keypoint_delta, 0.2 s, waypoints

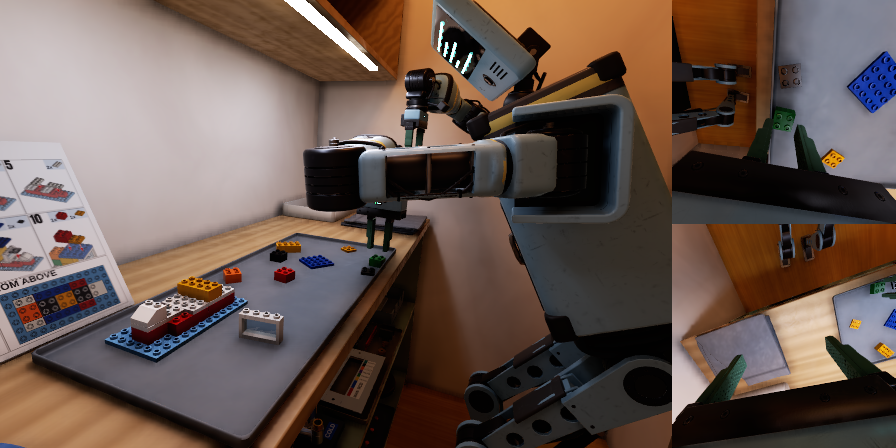R 244 0 1102, 1 100 0, -46 0 -89, 110. L 118 228 813, 0 100 -1, -87 0 49, 30. Camera 1125, 1 22 98, 100 -6 0

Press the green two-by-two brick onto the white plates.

R501499499498501502499501501 L502512501500500502500500502
